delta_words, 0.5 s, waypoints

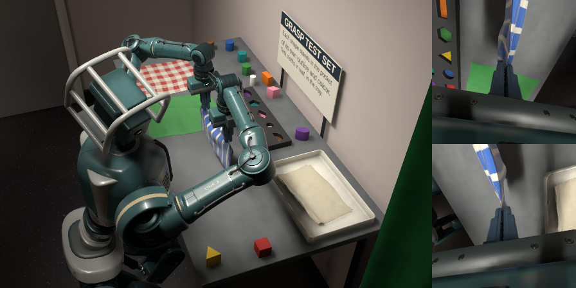R 41 1043 1226, 2 100 2, 94 -2 33, 2. L -33 1046 1404, 3 100 1, -94 3 -35, 3. Base. Camera 1247, 0 66 75, 100 0 0

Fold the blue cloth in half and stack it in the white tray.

R right 1 up 1 near 1 tipaway 0 close 2 L right 2 up 1 near 1 tipaway 0 open 2 B500500500
